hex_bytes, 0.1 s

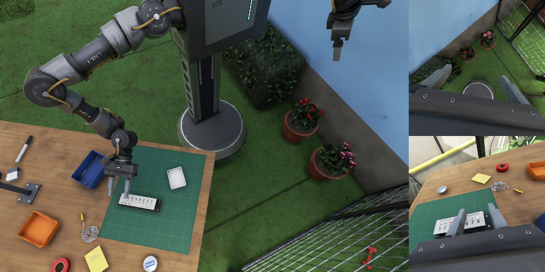R -348 799 166, -15 49 -86, -99 0 17, 50. L 449 499 603, 41 91 8, -37 24 -90, 110. Base. Camera 883, -2 89 45, 100 3 0

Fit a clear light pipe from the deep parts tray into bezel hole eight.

83B7E17B28008138018B5800800800800800800000800800800
